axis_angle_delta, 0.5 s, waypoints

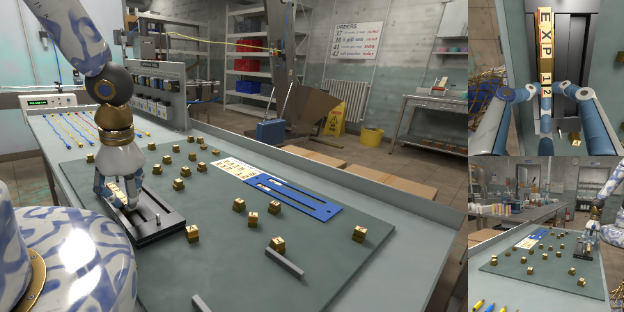R 286 234 52, 5 15 -99, 88 -48 -3, 15, tips 0 -16 146, 15 9 146, -12 7 145. Base. Camera 153 -268 346, 61 71 -35, 77 -64 4

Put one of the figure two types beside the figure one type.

position: 0.0 0.2 -0.2; gripper: 1.9; thumb: 0.0 -0.2 0.0; index: 0.2 0.1 0.0; middle: -0.2 0.1 0.0
base: 0.0 0.0 0.0
